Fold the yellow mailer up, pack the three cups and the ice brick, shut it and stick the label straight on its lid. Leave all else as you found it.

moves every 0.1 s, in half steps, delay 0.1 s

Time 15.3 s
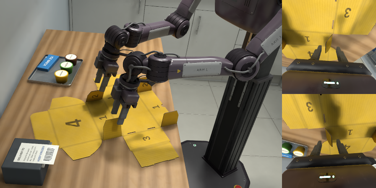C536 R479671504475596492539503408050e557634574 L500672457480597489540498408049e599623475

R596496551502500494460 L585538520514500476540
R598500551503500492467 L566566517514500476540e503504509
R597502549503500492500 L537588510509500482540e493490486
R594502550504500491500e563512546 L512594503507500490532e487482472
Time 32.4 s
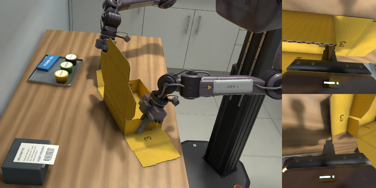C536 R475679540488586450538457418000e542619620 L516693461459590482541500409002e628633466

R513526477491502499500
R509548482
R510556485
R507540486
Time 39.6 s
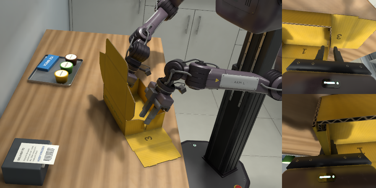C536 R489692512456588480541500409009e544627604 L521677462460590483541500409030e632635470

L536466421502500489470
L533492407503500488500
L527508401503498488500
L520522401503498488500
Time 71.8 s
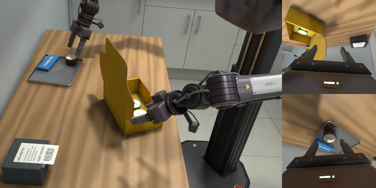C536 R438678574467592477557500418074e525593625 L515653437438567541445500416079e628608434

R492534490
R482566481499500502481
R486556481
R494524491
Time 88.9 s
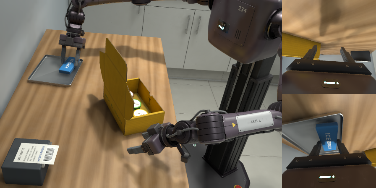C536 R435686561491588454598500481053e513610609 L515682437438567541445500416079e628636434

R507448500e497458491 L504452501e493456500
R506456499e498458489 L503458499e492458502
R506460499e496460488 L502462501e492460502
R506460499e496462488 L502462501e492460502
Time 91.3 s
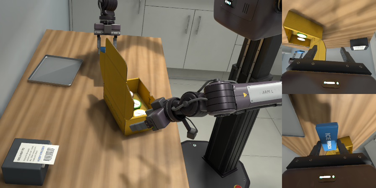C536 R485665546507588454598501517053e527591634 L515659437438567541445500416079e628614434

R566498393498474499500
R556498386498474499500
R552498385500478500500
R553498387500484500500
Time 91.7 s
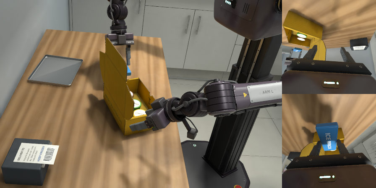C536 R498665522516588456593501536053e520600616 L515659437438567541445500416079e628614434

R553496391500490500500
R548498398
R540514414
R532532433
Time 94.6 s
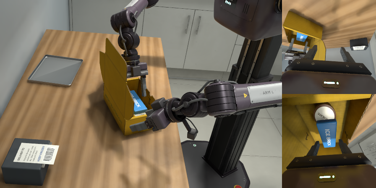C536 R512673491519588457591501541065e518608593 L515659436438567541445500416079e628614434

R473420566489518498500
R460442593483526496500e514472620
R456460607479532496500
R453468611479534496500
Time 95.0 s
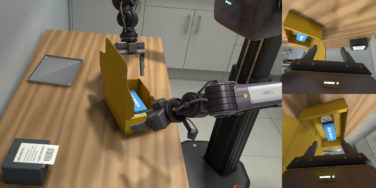C536 R504659509511582444597503523079e522602618 L515659436438567541445500416079e628614434

R453470608479534496500
R448470605479534496500
R443470597479532496500
R426478554482528498500 L493500510
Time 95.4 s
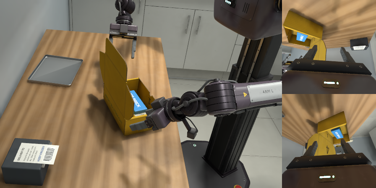C536 R494653530499574432600501500079e531592638 L515659437438567541445500416079e628614434

R408492502487522498500 L485502523501500498500
R415510458491514499500 L480504527
R440526434 L477504528
R479534431 L480504530500502500500
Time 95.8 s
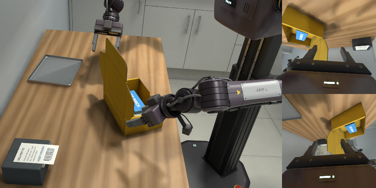C536 R475654526490567427599499486079e530596635 L510660442439567541445501416079e624615436

R506534440e478538447 L485500531
R515522462 L491498521
L499496509500500500500
R504500501500500500500 L503498502
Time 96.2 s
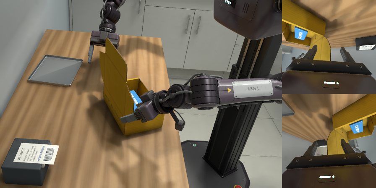C536 R475659517490568427599500486079e527601629 L507660446439567541445501417079e622616437

hold
hold
hold
R504498498
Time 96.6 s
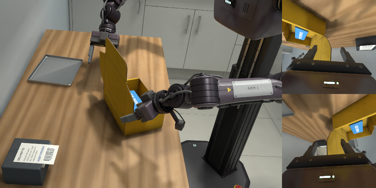C536 R475660518490568427599499486079e527601628 L507660446439568542445501417079e622616437

hold
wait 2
R503498499
R504498498 L506498499 B500501499
R503498495500498500500 L507498497 B500501497
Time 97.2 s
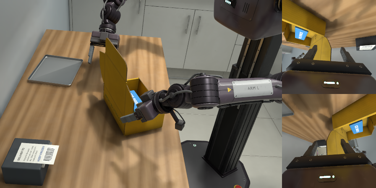C536 R476660517490568427599499486079e527601628 L507660446439568542445501417079e622616437

R504498493 L511498495500498500500 B501502494
R504498491500498500500 L512498493500496500500 B501503493
R505498489500496500500 L513498494500496500500 B501504491
R506498487500496500500 L517500492500496500500 B501505489
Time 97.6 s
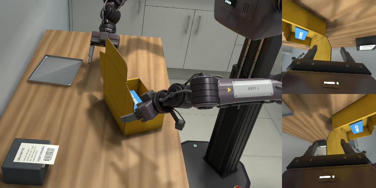C536 R476660517490568427599499486079e528602627 L507660447439568541445501417079e622616436

R507498486500496500500 L519498489500494500500 B502506488
R507498483500494500500 L519498489502494501500 B502506487
R506498480500494500500 L522500488502494501500 B502506485
R505498477500494500500 L523498487500494500500 B502507483
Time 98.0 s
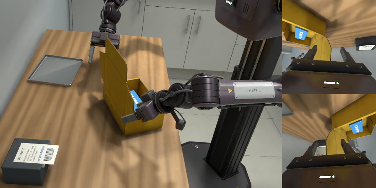C536 R476660517491568427599499486079e531603625 L508660446439567542445501417079e623617432

R508498477500492500500 L526498486500494500500 B503508481
R508498477500492500500 L527498484500492500500 B503508480
R508498474500492500500 L527500484500492500500 B503508480
R508498474499492502500 L528500483500492500500 B503509479
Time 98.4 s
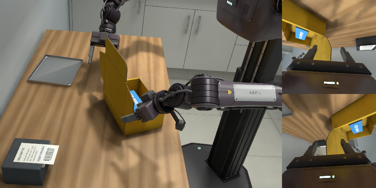C536 R476660517491568427599499486079e533604623 L508660446439567542445502417079e624618428

R509498472502490501500 L530498484500490500500 B503510478
R509498472502490501500 L531498482500490500500 B503510477
R508498469500492500500 L532498480500492500500 B503510477
R510500471500492500500 L531498482500492500500 B503510476
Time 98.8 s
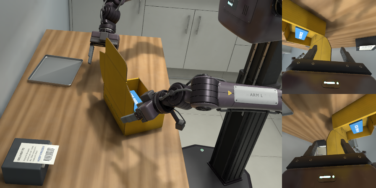C536 R476660517491568427599499487079e537605619 L508660446439568542445502417079e624618422

R507498471500490500500 L531500482500490500500 B503510476
R509498472500490500500 L531500482500490500500 B504510476
R510496471499490502500 L531498482500490500500 B504510477
R507498471500490500500 L531498482500490500500 B503510477
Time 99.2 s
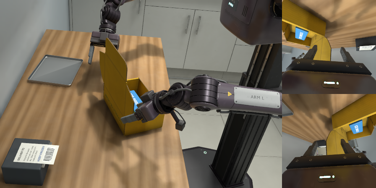C536 R476660517491568427599499486079e540606616 L508660446439568542445502417079e624618416

R507498471500490500500 L531498482500492500500 B503510477
R510498473500492500500 L530498484501492503500 B503510477
R509498475500492500500 L530498484500492500500 B503509478
R508498474500492500500 L529498485500492500500 B503509479
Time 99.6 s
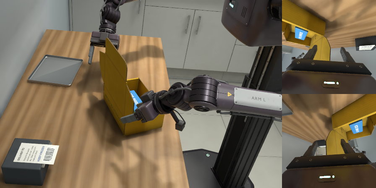C536 R476660517491568427599499486079e542606612 L508660446439567542444502417079e624616410

R505500477500492500500 L526498486500492500500 B503509480
R507500478500492500500 L525500488500492500500 B502508481
R507498478500494500500 L523498487500492500500 B502507482
R508498481500494500500 L524498489500494500500 B502507483
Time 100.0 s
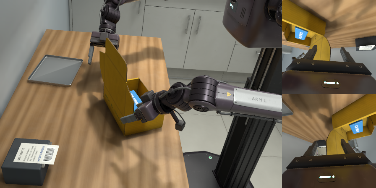C536 R476660517491568427599499487079e544605610 L508660446439568542444502417079e624614406

R505498484499494502500 L521498490499494502500 B502507485
R505498484499494502500 L518500490500494500500 B502506487
R506498487500496500500 L517498492500496500500 B502505488
R505498489500496500500 L513498494500496500500 B502504489
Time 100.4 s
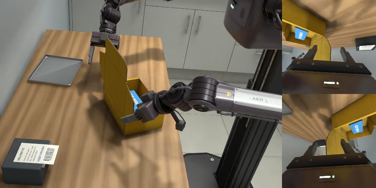C536 R476660517490567427599500487079e546605607 L508660446439568542445502417079e624612402

R503498492 L512498496 B501503491
R503498495500498500500 L509498497500498500500 B501503494
R504498498 L508498498 B500502496
R504498498 L507498500500498500500 B500501497
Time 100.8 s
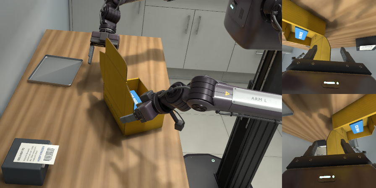C536 R476660517490568427599499486079e547605606 L507660446440568542444502417079e623610399

hold
L503498502
hold
hold
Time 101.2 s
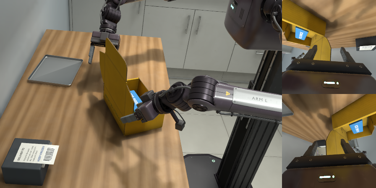C536 R476660517490568427599499486079e547605606 L508660446440568542444502417079e623610399

R503498502500500500460 L503498502500498500460
R508500506499506502460 L510498507499494502460
R516502508498510503460 L517498514497488505460
R523502508499514502500 L521498516498484503500
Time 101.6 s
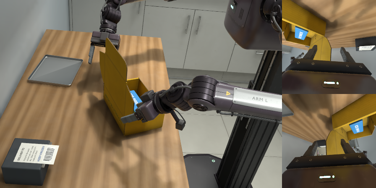C536 R476660517487567427599500483077e550607609 L508660447438567540447501415079e626610399

R526498505500516500460 L521498519499484502500
R525496502498516499460 L518498519500484500460
R527498499498514499460 L516500520500484500460
R527500496500514500500 L512500522500486500460
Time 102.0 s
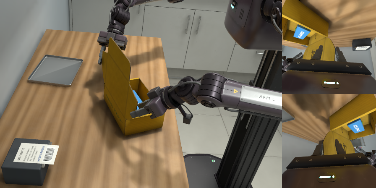C536 R481660518479567429596500471030e556610615 L512660451433567531458500409040e630612401

R525500495500514500500 L512500522500486500500
R518500495499518502500 L510498521500484500500
R515500495499520502500 L505498518501480503500
R513504502494524508500 L507502512497476512500
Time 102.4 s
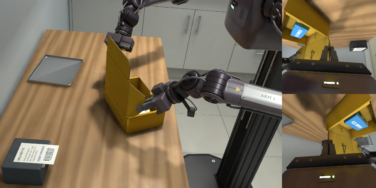C536 R486660516470567432592501460002e560613618 L514660455429567523469500405002e632615404

R518508502491526518500 L513504516494474520500
R524510504487526520500 L517506518495472523500
R522510503486528517500 L513506516495472523500
R518510498487530513500 L508504513498468518500
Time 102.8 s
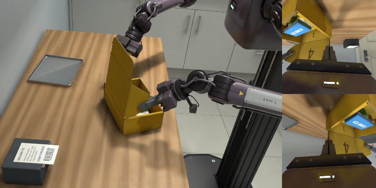C536 R490661517449557436582508443002e572618623 L517662458418557505489492401002e641623414

R516508494488532507500 L504504512503466514500
R513506492491534503500 L500502512505464511500
R513506492490534501500 L500500512504464508500
R511504491491534499500 L500498512506466506500
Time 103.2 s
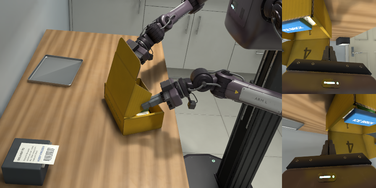C536 R493662515431550447564507423002e579625620 L517663461415549483516494401002e640636433

R510504488492534497500 L500500512507466504500
R509504487491534499500e503532456 L498500511508464506500
R510506488490530501500 L498500511507466507500
R513510492487524508500 L503506509500474514500e479512551
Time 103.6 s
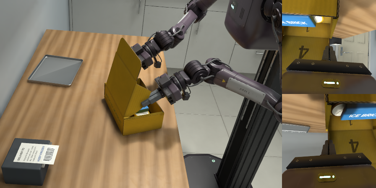C536 R494663513420547464541501409002e580633610 L517663464420547464541500409002e634644453

R515516495485514519500 L510510507495484523500
R514520500485504526500 L514516504488494528500
R514524504486498529500 L515518503484500528500
R512524508489494531500 L513520502481506528500
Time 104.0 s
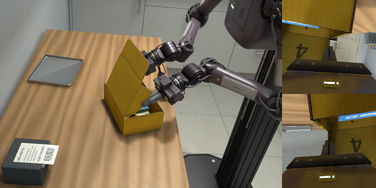C536 R497665513410530467533496406002e585636607 L518666466416530454549504413002e635644453

R509524508493490529500 L510518499482510524500
R506516506496494517500 L506512499490506512500
L503504499
hold
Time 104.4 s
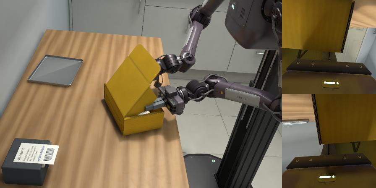C536 R498668514408511462538498408002e586636607 L520669466410511457544502410002e636643450

R502506501
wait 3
L500502500
hold
L499500502
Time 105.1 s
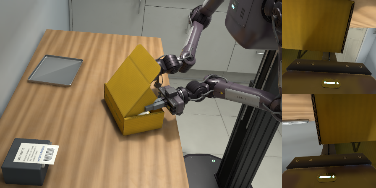C536 R498668514408511462538498408002e586636607 L520669466411511457544503410002e636643450

R502506501
hold
R502500501500500500500 L500500500499500497500
hold
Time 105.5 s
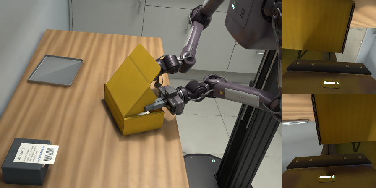C536 R498668514408512462538498408002e586636607 L520669466411512457544503410002e636643450

hold
hold
R502498501500500500500
hold
hold
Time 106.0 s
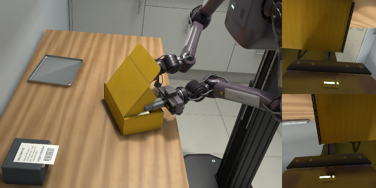C536 R498668514408512462538499407002e586636607 L520669466411512457543503410002e636643450

hold
R502498501500500500500
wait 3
R502498501499500502518
hold
hold
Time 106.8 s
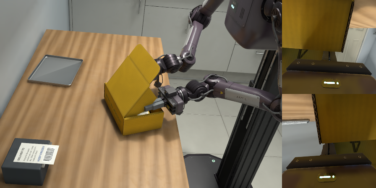C536 R498668514408513462538499408002e586636607 L520669466411513457543502410002e636643450

hold
R503500499
hold
R507498500
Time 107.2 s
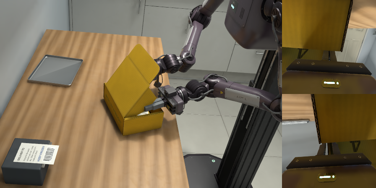C536 R498668514408512462538499408020e586636607 L520669466411513457544502410002e636643450

R537498513498498499500
R574496530
R592492539
R588488541
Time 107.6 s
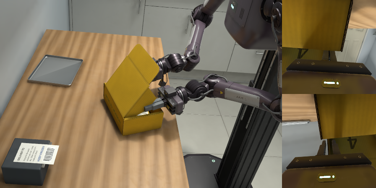C536 R506668517409512461539498408020e590635612 L520669466411513457543502410002e636643450

R549478556503498499500e515460560
R508466572507492497500e489432582
R479452572516478494500
R472440561527466492500
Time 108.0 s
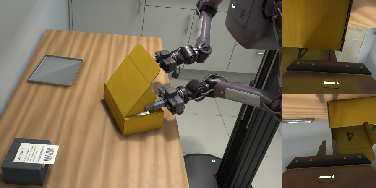C536 R517663529410515459542500409020e595626625 L520669466411513457544502410002e636643450

R470428538531460489500
R468422515532458488540
R467424492533458486540
R465428477532460488540
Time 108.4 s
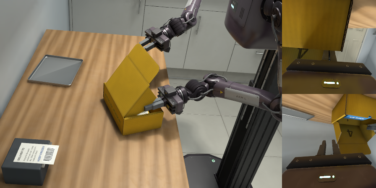C536 R509647538429535439569515429020e588592645 L520669466411513457544502410002e636643450

R462432470532462488540
R462432467532462488530
R469440456535460487500
R482454436535458487500
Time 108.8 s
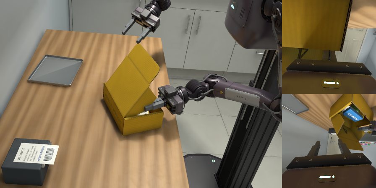C536 R502633533449553432585521452068e579590643 L520669466411513457544502410002e636643450

R500472421535458487500e369502404
R517492413536458485500e375484389
R525502411535460487500
R528506411535460487500e403450371
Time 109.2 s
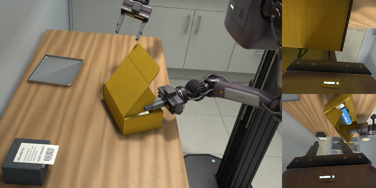C536 R500627514480576438598519491070e547589617 L519669466411514457544502410002e636643450

R527508412535458487500e418422367
R525506411534458489500e434404356
R521520421531462489500e458410360
R517538434525468490500e482434368
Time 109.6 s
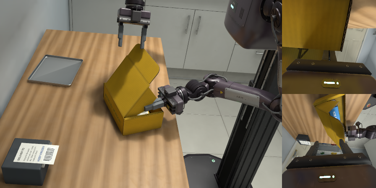C536 R505629495505590457596507526070e532571587 L520669466411514457543502410002e636643450

R521544464516480494500e496462416 L503498499
R534534496e501484484
R537532517501500498500e501494517
R533538519502500494500e500506512
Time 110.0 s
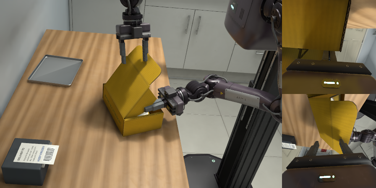C536 R510637489513594468593500538069e532565579 L520670466411512457544502410002e636643450

R522546510504500491500e497518493
R513552502505500489491
R506552499508500484500
R503552499510500478482
